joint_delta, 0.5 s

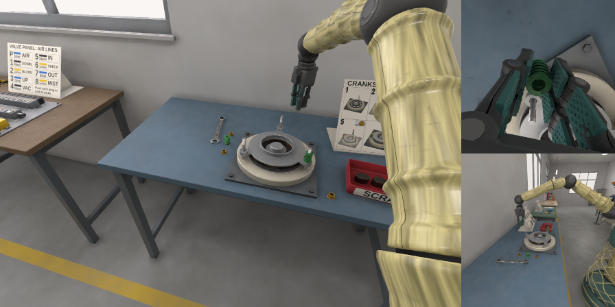R joints 127 22 -4 57 -11 -68 -114, 916 -555 173, 0 -1 -100, -99 -14 0, 22. Torso joints 569. Base. Camera 133 -25 609, 75 -22 -62, -28 -96 0

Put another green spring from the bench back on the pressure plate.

R572444496634514549555478 B500500500
